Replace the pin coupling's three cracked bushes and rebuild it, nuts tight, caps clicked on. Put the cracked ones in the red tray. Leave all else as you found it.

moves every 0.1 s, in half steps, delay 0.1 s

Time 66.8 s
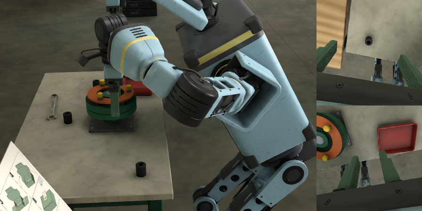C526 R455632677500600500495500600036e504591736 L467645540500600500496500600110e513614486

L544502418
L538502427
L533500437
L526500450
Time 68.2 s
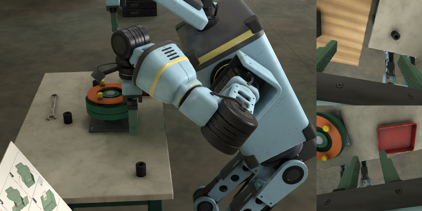C526 R455632678500600500495500600036e504591736 L479645518500600500496500600110e533625475

R504492518e520494507
R506492522502504501500e524492508
R508490523500504503500e525494510
R510488527499504502500e527496514
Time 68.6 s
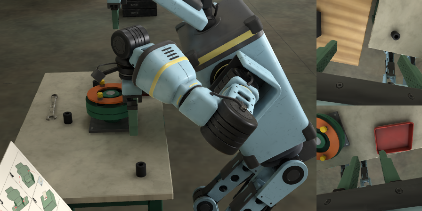C526 R456630682499600500498500600036e508590738 L479645518500600500496500600110e533626475

R511488533499506502500e531496515
R511488535499506502500e533498516
R514486535496506502500e536500519
R517486537496506502500e539502521
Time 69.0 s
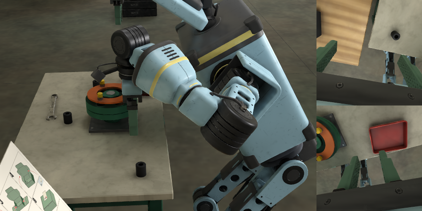C526 R458628688498600499502501600036e514590741 L479645518500600500496500600110e533626475

R519488541496506502500e542504521
R521488542496506502500e542506521
R522488541493506503500e544510522
R525490540492506501500e544514524
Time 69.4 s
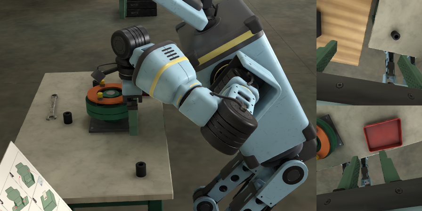C526 R462625697496600496506505600036e523591745 L479645518500600500496500600110e533626475

R525494540492506501500e544518524
R525496540489506502500e544520524
R526500539487506501500e544526524
R527502537487504501500e542530523
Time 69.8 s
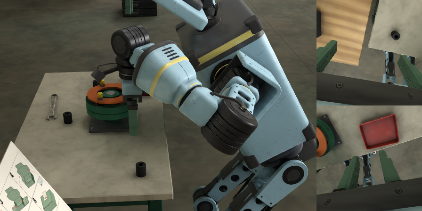C526 R467623706494599489511512599036e533595751 L479645518500600500496500600110e533626475

R526506536486502502500e540534524
R524508532484502501500e537538524
R524510528484502501500e530544524
R522514524483500500500e525548523
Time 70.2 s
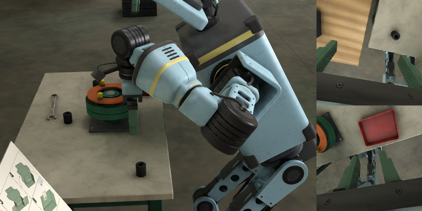C526 R473624713492597478513523596036e541602756 L479645518500600500496500600110e533626475

R519516518482496502500e522548521
R516520512482494502500e516550519
R514520505482494502500e510552517
R510520500482492502500e502550514
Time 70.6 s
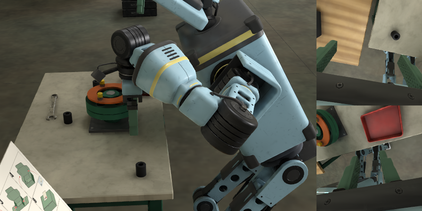C526 R477628718491593464511536592036e546613761 L479645518500600500496500600110e533626475

R506520495483488500500
R505518489483486500500
R503518482484484501500e481546509
R501516478486482502500e475544507
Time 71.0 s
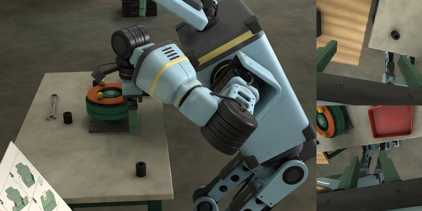C526 R479632717494587451503549587036e545624764 L479645518500600500496500600110e533626475

R499514474486480502500e469542505
R500510470489480502500e465538504
R499508467490478503500e461530499
R497504463490476503500e458526497
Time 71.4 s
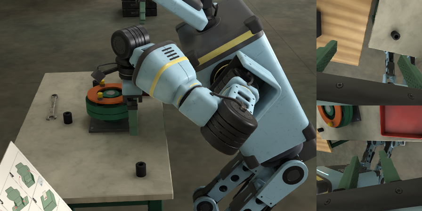C526 R479635711500582442490557581036e539633765 L479645518500600500496500600110e533626475

R498502462493476503500e455520494
R498500462496476502500
R499498460498476503500
R499498460500476503500e461492492 Le502502501
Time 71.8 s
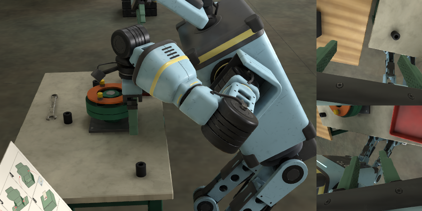C526 R479635703509579439475561575036e529638764 L479645518500600500496500600110e533625475

R501496461503478502500e473470493 Le497508500
R501494458505478504500e464472491
R497494453508478503500e453472483 Le497504500
R490498456512484501500e454474479
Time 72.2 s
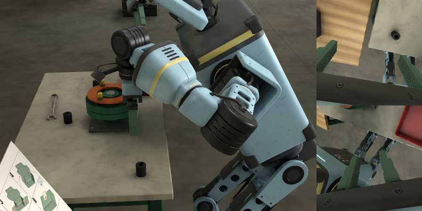C526 R479635695517580442463559571036e520637761 L479645518500600500496500600110e533626475

R484506461516492499500e452476478
R479510460520498497500e448472472 L500500500
R472514460524506498500e450468471
R467518461527512500500e452468470
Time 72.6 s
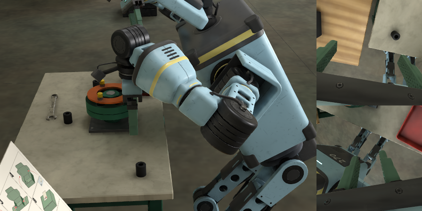C526 R475636686522586453457552574036e509631757 L479645518500600500496500600110e533626475

R463520463529518501500e455464467
R460522466529520501500e455462463
R460522471528522506500e460468463
R461520472527524507500e466468465
